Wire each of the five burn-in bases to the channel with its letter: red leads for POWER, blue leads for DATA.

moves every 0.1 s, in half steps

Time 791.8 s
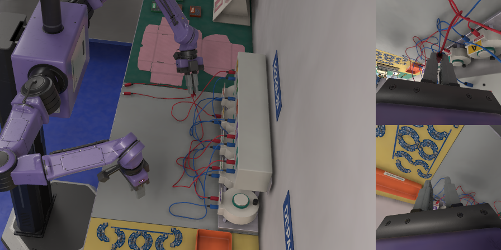C544 R491827508514598510441500581026e402782484 L537838641524582448590501543011e473757726

L597470488499392498500
L594470493501394498500e511340278
L585472500501398498500
L574474503501400498500
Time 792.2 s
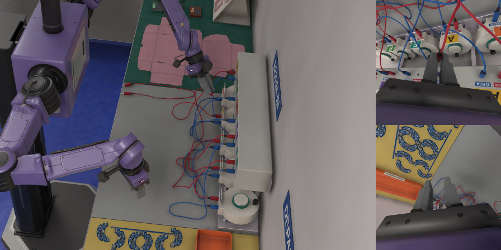C544 R491827508514598510441500581026e402782484 L551834639547582468555501583011e476732695

L564478504501410498500
L556484504501426498500
L545492503501448498500e499514421
L532500503502470499500e509516466
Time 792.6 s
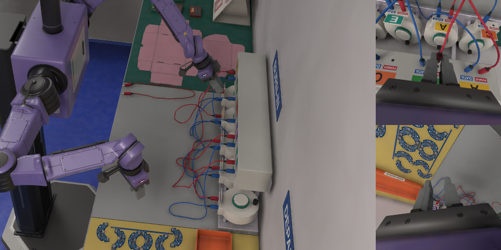C544 R491827508514598511441500581026e402782484 L562831640557582494510500599011e473728666

L520500504e509512489
Le505506496
L502500501
hold
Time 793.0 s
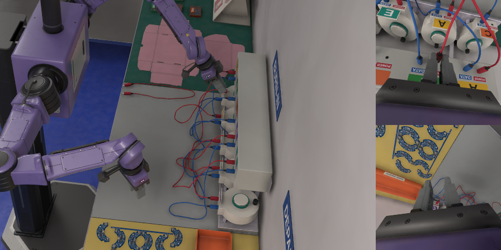C544 R491827508514598511441500581026e402782484 L564831640557582496507500600011e474730665

hold
L500500500
hold
L504500499
L512500498
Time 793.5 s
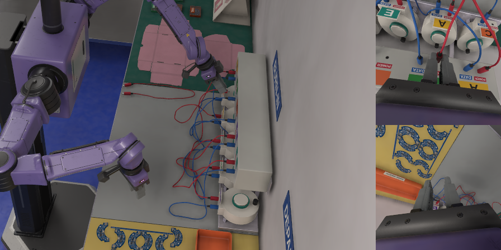C544 R491827508514598511441500581026e402782484 L564831640557582496507500600011e475730665

L520500498
L525500501
L523500501
L521500500
